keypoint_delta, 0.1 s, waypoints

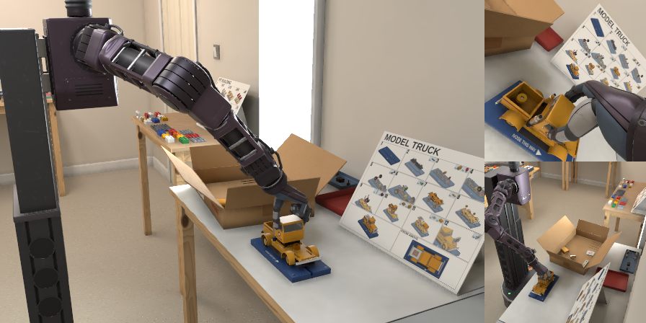R 112 477 1104, 0 100 1, 91 0 42, 52, tips 14 6 105, 20 71 105, 6 71 105, -9 36 47, -18 35 43. Base. Camera 575, 0 28 96, 100 1 0

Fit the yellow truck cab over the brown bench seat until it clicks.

R500507500513500505487500493t501515499i500493500m500493499r501499500l500500500 B500500500
